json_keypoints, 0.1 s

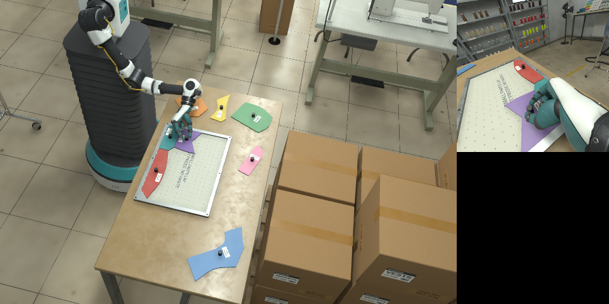R 494 -415 33, 48 -56 -68, -75 -66 1, 8, tips 15 29 124, 15 61 126, 6 44 69, -9 40 62, -20 38 54. Base. Camera 846 -1616 1517, -8 62 -78, 97 22 8
{"arm": {"points": [435.7, -348.6, 114.6, 504.1, -406.2, 33.3, 483.1, -424.8, 33.6], "thumb": [14.7, 29.2, 124.2], "index": [15.3, 60.8, 126.1], "middle": [6.4, 43.8, 69.1], "ring": [-9.4, 40.4, 61.7], "little": [-20.0, 37.9, 54.0]}, "base": [0.0, 0.0, 0.000]}

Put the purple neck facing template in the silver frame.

{"arm": {"points": [434.9, -347.9, 131.5, 510.9, -398.9, 50.5, 476.4, -429.9, 51.0], "thumb": [14.5, 19.0, 124.3], "index": [14.5, 74.1, 125.3], "middle": [6.4, 43.9, 70.6], "ring": [-9.4, 40.4, 63.2], "little": [-20.6, 38.4, 57.1]}, "base": [0.0, 0.1, 0.000]}
